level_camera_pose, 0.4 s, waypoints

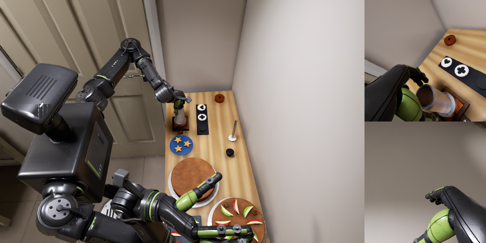R 68 421 139, 93 -17 33, 30 -20 -93, 96, tips 15 -12 123, 21 106 124, 4 106 125, -13 107 122, -28 104 102. L -56 848 765, 1 100 1, -34 1 -94, 64, tips 14 -7 124, 24 -86 125, 6 -86 125, -10 -40 66, -21 -39 60. Base. Camera 992, -4 78 62, 100 5 0
R517605285593483533530480407096t500500500i500500500m500500500r500500500l500500500 L486712441501600501466501406064t500500500i500500500m500500500r500500500l500500500 B500500500

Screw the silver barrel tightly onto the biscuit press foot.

R516605285593483533530480407096 L486712441501600500470501405063t501499500i500501500m501501500r500500499
